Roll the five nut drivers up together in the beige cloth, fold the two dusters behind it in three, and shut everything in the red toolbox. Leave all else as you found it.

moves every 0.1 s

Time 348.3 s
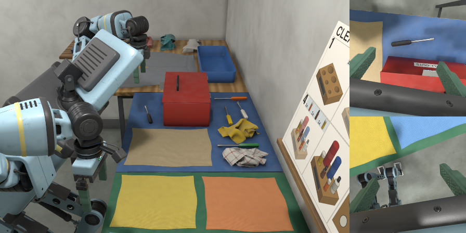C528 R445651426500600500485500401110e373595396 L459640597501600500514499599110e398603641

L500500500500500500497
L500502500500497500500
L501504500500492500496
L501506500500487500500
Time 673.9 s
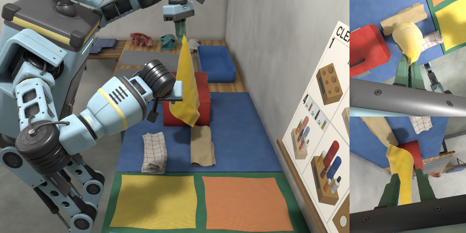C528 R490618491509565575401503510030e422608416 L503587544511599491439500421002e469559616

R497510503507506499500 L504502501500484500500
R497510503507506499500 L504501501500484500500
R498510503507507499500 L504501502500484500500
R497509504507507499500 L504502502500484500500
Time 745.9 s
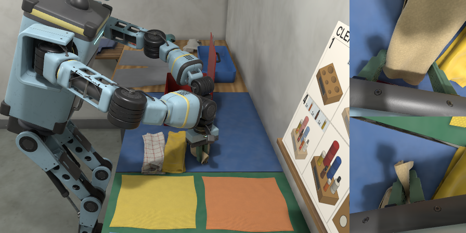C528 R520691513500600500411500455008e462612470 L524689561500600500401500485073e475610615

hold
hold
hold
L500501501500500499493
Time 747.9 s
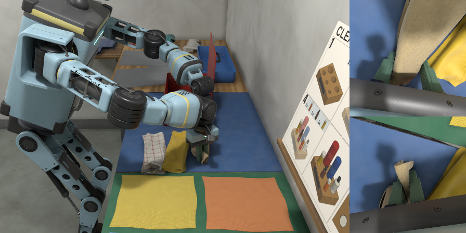C528 R520691513500600500411500455008e462612470 L524689561500600500401500485038e475611615

hold
hold
hold
L500501500500500499493
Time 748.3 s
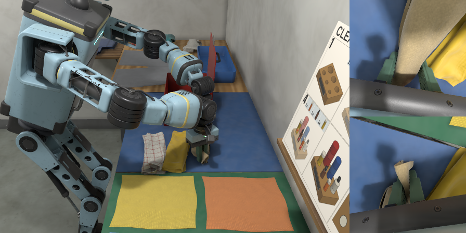C528 R520691513500600500411500455008e462612470 L524689561499600500401499485032e475611615

hold
hold
hold
L501501500500500500493
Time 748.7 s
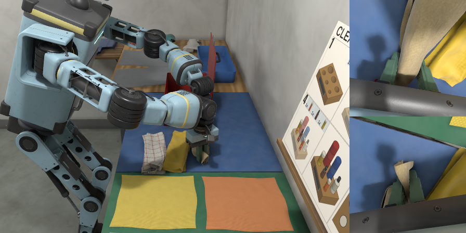C528 R520691513500600500411500455008e462612470 L524689561500600500401500485028e475610615

hold
hold
hold
L500501500500500500490
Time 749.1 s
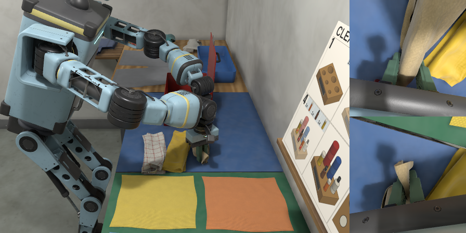C528 R520691513500600500411500455008e462612470 L524689561500600500401500485025e475610615

L500501500500500500490
L500502500500500500490
L500502500500499500490
L500502500500499500490
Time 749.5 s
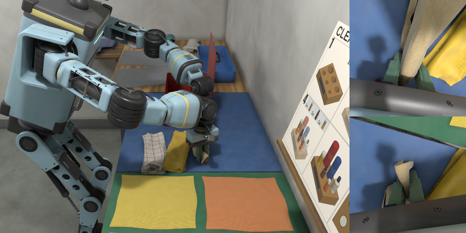C528 R520691513500600500411500455008e462612470 L524689561500600500401500486024e475610616

hold
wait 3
R500499500 L501501500
R500497500 L501499500
R500496500 L500498500
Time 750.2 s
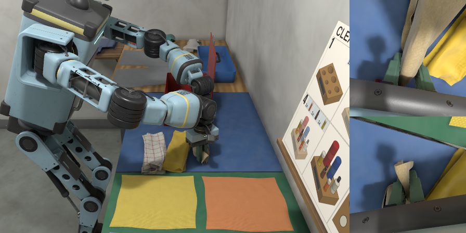C528 R520690513500600500411500455008e462612470 L524689561500600500401500486024e475610616

R500495500 L500497501
R500494500 L501495501
R500493500 L501493500
R499492500 L500491500
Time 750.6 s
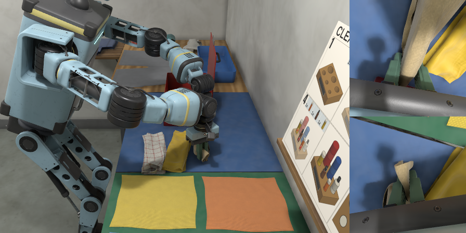C528 R521688513500600500411500455008e462611469 L524687561500600500401500486023e476609617

R499491500 L500490500
R500490500 L501490500e502490500
R500490500 L501490500
hold
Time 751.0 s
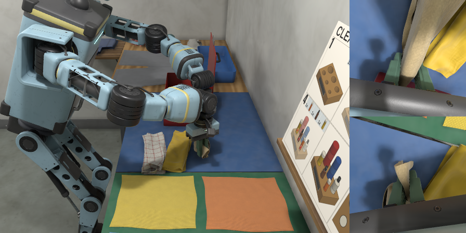C528 R521684513500600500411500455008e462609468 L524682561500600500401500486023e477605617

R499498500 L500498500
hold
hold
hold
R498493500 L498493500
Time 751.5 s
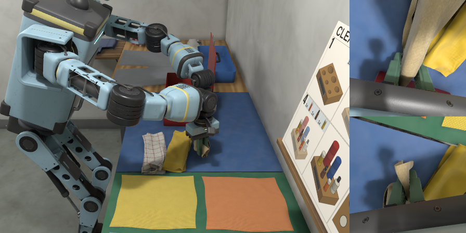C528 R520683513500600500411500455008e462608468 L524682561500600500401500486023e477605618

R496485500 L496485500
R494477499 L495478500
R492475499 L493475499
R491472499 L492471499
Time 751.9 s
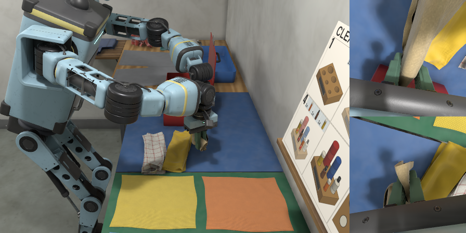C528 R518675513500600500411501455008e460605465 L522674561500600500401500486023e479598621

R491470499 L492469500
R490468499 L491468501
R490469500e496483494 L491468502
R490471505 L491470507
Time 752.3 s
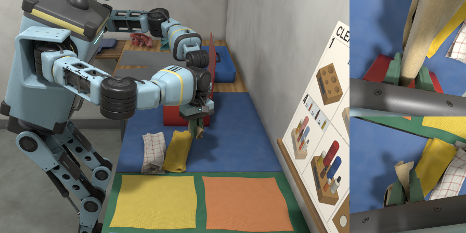C528 R514662513501600500411501455008e458599462 L518660560500600500401500486023e480589626

R490473511499500501500 L491473513501499501500
R490479520 L491478521
R491483526500500501500 L492483527500499501500
R492489529500500502500 L493489531500499502500
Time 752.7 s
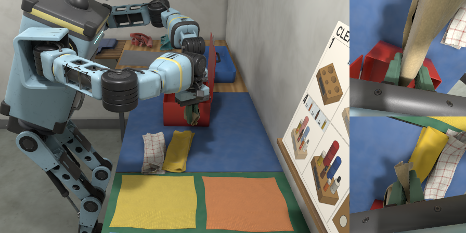C528 R511653519500600500411500455008e460595464 L514652566500600500401500486023e481581636

R492494531 L493494532
R493498531 L494498533
R494499532500500501500 L495499533501499501500
R494500532 L495500533500499502500
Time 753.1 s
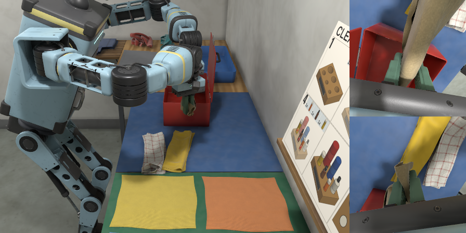C528 R508651532498600500411498455008e466595471 L511649580498600500401498486023e481579650

R495501532501500502500 L495500534500499502500
R495501532e513498522 L495501534e495495530
R495500532500500502500 L495500534501499501500
R495499532 L495500534501499502500
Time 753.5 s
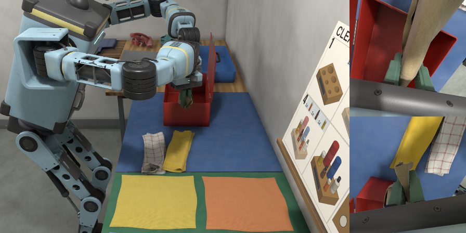C528 R506651548495600500410496456008e472594481 L509649595496600500401496486023e479577663

R495500532500499501500 L496500533
R495501532500499501500 L497501533500499502500
R496500531500500502500 L497501533500499502500
R496500532 L496501534500499502500
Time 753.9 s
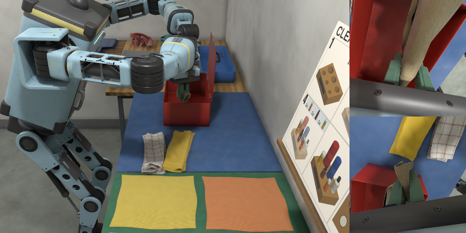C528 R504651560494600500411494455008e476595492 L507650607493600500401493486023e475578675

R496501532500500502500 L496501534501499502500
R496501532500500502500 L497501533501499502500e488497523
R496501532500500502500 L498500533
R497501532500499502500 L497500533500499502500
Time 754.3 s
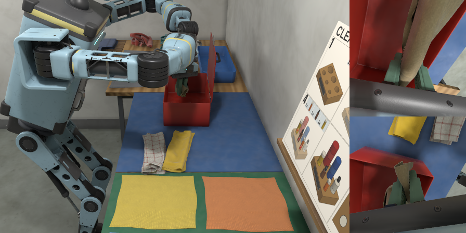C528 R503651574491600500411491456008e479596505 L506650622490600500401490486023e470577686

R497501532501499502500 L497501533500499502500
R496503532501500502500 L497503533501499502500
R496504531500500502500 L497504531501499502500
R496509526500500503500 L497509526500499502500
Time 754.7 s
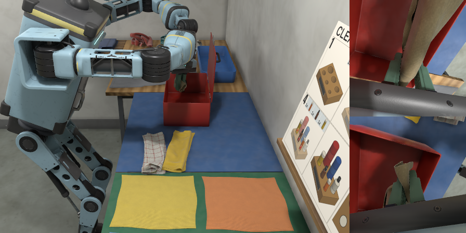C528 R501652588488599500411489455008e481597518 L504651635487599500402488486023e464579695

R496514520500500503500 L497514521500499502500
R497518511 L497518512501499502500
R498519504500500502500 L497518504501499502500
R498517499 L498516500500499502500e503504497
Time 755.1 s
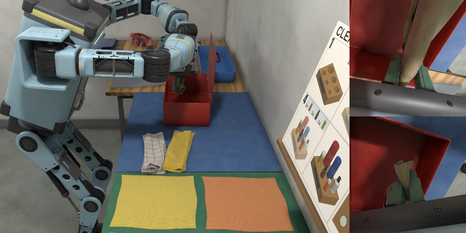C528 R500659595484599500411485456008e480601525 L502658643484599500402484486023e462583698

R498514499501499501500 L499513499
R499508499 L499507500
R500503499500500501500 L499503500
hold
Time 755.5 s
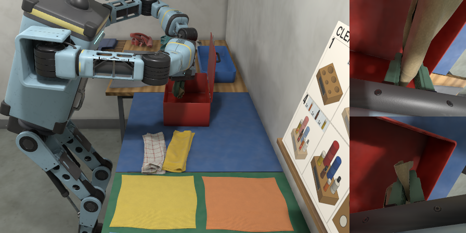C528 R499663595483599500412485455008e480603524 L502662643483598500403483486023e463584697

hold
hold
R500505499 L500505500
R500511500 L500511501
R499516500 L500516501
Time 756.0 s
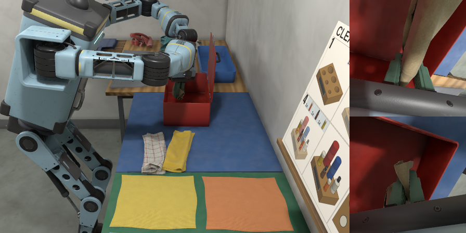C528 R500666595483598500412484456008e480604525 L502664643483598500403483486023e463585697

R499517500 L500517501
R499519500 L500519500
R499520501 L500521500
R499521501 L499521501
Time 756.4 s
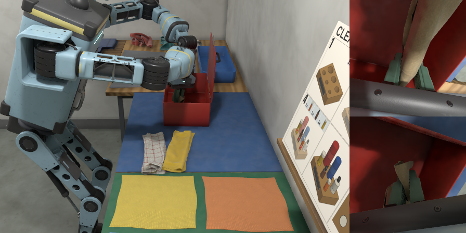C528 R499673595482598500412484456008e479609526 L502671643483598500403483486023e464589696

R499521500 L499521501
R499520500 L500520500
R500518500 L500518500
R500516500 L500515500
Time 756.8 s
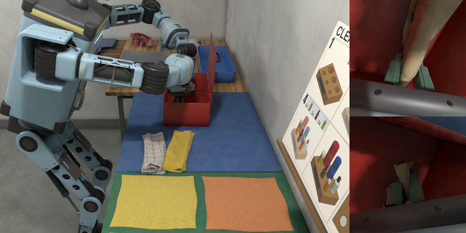C528 R499681595483598500412484456008e478613527 L502680643483598500403483486023e465594695

R499514500 L500514501
R499512500 L500512500
R500510500 L500510500e503502496
R500507500 L500507500
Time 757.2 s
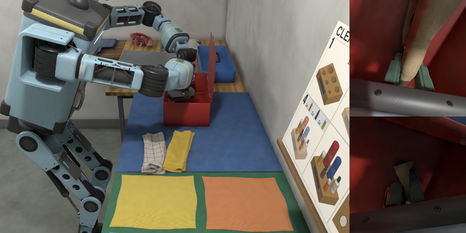C528 R499688595483598500412484456008e477616528 L502686643483598500403483486023e466596694

R500505500 L500505500
R500503500 L500504500
hold
hold
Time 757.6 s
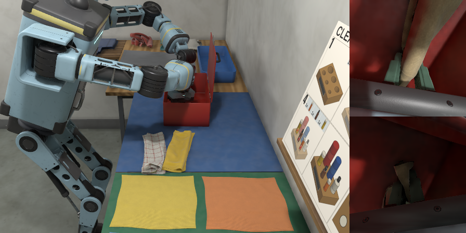C528 R499689595483598500412484456008e477617528 L502687643483599500402483486023e467596693

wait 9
L500501501501499500504
L500499501501499500510
R500499500
L500500500500499500507
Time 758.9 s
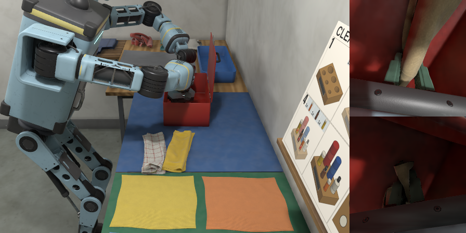C528 R499689595483598500412484456008e477617528 L502687643483598500403483486026e467596693

L500500500
L500499500500500500506
hold
hold
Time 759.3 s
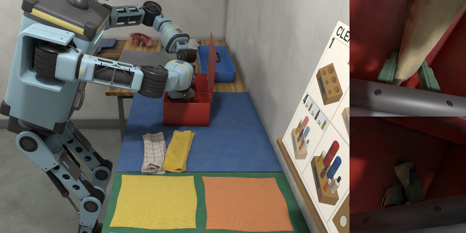C528 R499689595483598500412484456008e477617528 L502687643483598500403483485036e466596694

hold
R500500500500499500504 L500500500500500500507
hold
R500500500500500500506 L500499500500500500507
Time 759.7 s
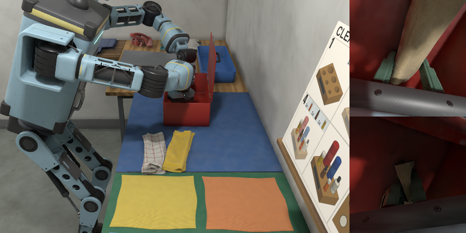C528 R499689595483598500412484455012e477617528 L502687643483599500403483485043e466596694

hold
R500499500500500500510 L500499500500500500507
hold
R500499500500500500510 L500499500500500500507
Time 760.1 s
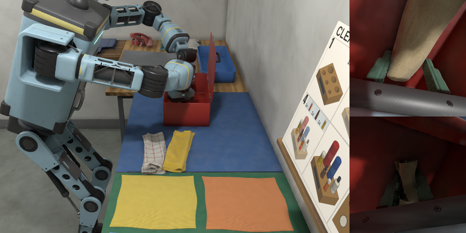C528 R499689595483598500412484455026e477616528 L502686643483599500403483485057e466596694

R500499500
R500498500500500500510 L500499500500500500506
hold
hold
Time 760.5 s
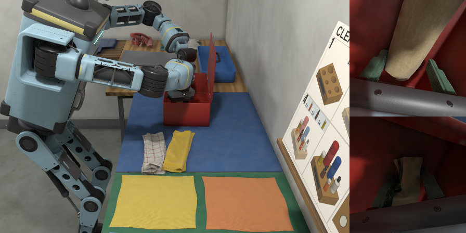C528 R499688595483598500412484455046e477616528 L502686643483599500403483485070e466596694

hold
hold
R500495499500500500503 L501495500
R501489498500500500505 L503489500500500500503
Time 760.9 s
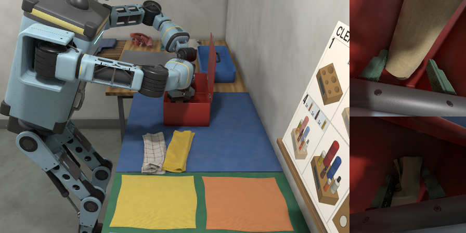C528 R499687595483598500412484455051e477616528 L502684643483599500403483485070e466595694

R503484496 L504484500
R503481496 L504482500
R504477497 L504477500
R504474498 L504473499500500500495
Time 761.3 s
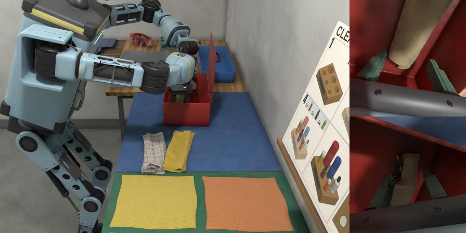C528 R500679594483599500412485455051e478611525 L504677643483599500403483485073e466592695

R504472496500498499500 L503471497500502499500
R504470495500496498497 L503471496500504498495
R503471493501494498500 L502471494499506498500e498485501
R502472492501493497500e503481489 L502472492499507497496e499484499
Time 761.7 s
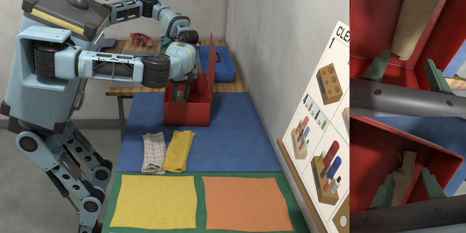C528 R502665591486599500415488449048e480605522 L505663641486599500401486492060e465586696

R501474492501493497500e502481488 L501473491499508497500e499485499
R501475492501492497500 L501475491499509497497
R500479493500493497500 L501479492499508497500
R501481493500494497497 L501481493499507497500
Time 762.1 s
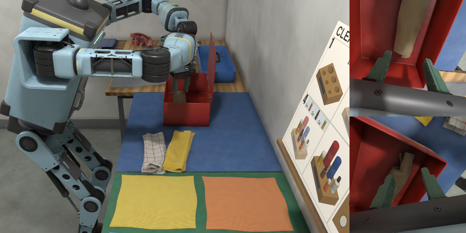C528 R502655588491600500420493440048e480597517 L505653637491600500401491504057e464580695

R501485495500495498500 L501485494499505498500
R501488496501496498500 L501488495499504498500
R500493498 L500493497
R500497499500499500500
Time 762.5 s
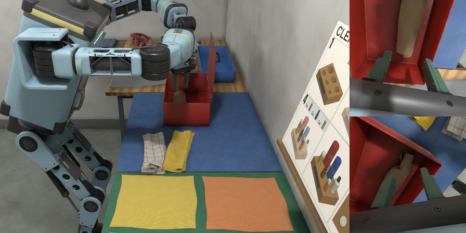C528 R503651586493600501423495436045e480594514 L505648635493600500401493509057e463578695

hold
hold
hold
hold
R499500489500498499500 L500500492500505500497
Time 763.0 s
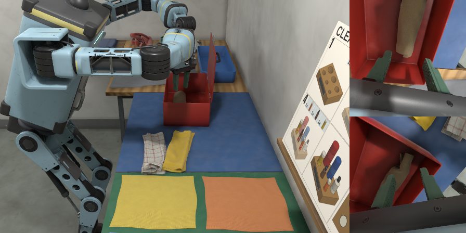C528 R503651586493600500423495436045e480594515 L505648635493600500401493509057e463578695

R499500478500495499500 L500499482500510499500
R499499468500493499500 L500499474500514499500
R498499464500492499500 L500499471499516498500
R498499462500492499500 L500499469499517498500e512496480
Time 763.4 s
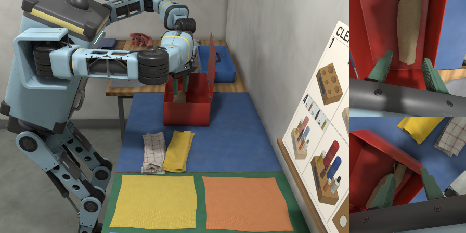C528 R502650574495600500430496429045e479594503 L505648626495600501404495528054e468578689

R498499461500492499500 L500499469499518498500
R498499460500491499500 L500498467499518498497
R497499461500491499500 L500499467499518499500
R497500462500491499500 L500499467499518499500
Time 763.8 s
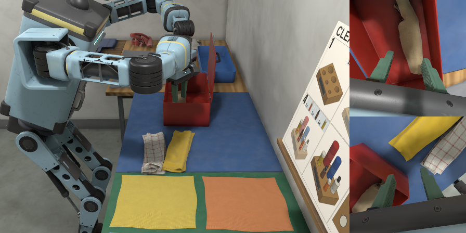C528 R501650560497600500438498422045e474594487 L505647614497600501413497549051e473577679

R497501462501491499500 L500500468499518498500
R497502463501491499500 L500500467499518498500
R497503464500492499500 L500500467499518499500e509500473
R497503465500492499500 L500500467499518499500e508499472
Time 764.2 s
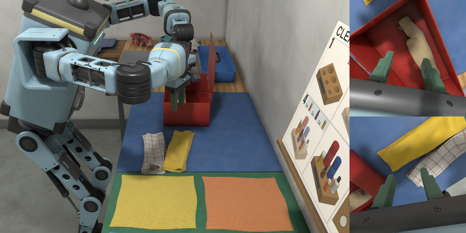C528 R499651542500600501450500413045e466595472 L505647598499600500432499573051e478578668

R497503465500492500500 L500500468499518499500
R497504466500492500500 L500502467499518499500
R497505467500492500500e479499476 L500502467499518499500
R497506468501492500500e478499477 L500502467499517500500
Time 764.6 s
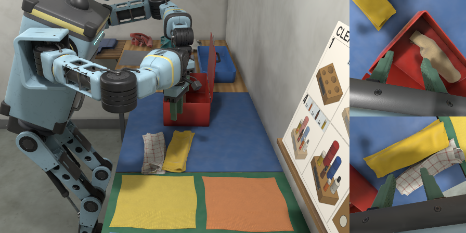C528 R498652527500600501461501408045e458595461 L505648584500600499454501589051e480580656

R496506468501492500500 L500502467499518500500
R496507468500492500500 L500503467498518500500
R497508469500492500500 L501504467498518499500
R497511470501492500500 L501509468499518499500
